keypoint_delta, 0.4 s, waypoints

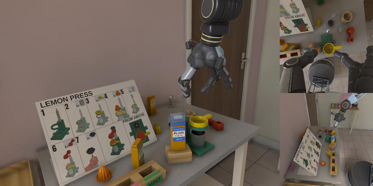R 190 205 631, -13 94 31, 92 0 40, 51, tips 0 -40 175, 30 122 159, 0 34 177, -30 123 158. Base. Camera 456, -2 30 95, 100 8 0

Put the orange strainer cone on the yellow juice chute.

R468474501495503437453503502t500501500i500502498m500503502r500501500
